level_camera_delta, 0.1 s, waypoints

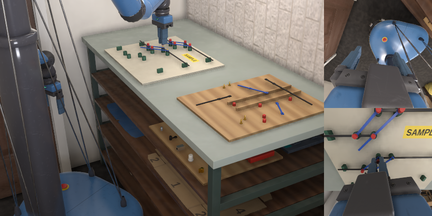R -19 666 1930, 0 100 0, 59 0 -81, 10. L -504 880 1722, 0 100 0, 79 0 -62, 94. Base. Camera 1508, -2 46 89, 100 4 0

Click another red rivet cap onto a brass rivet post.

R500511500500501500490 L500500500 B500500500
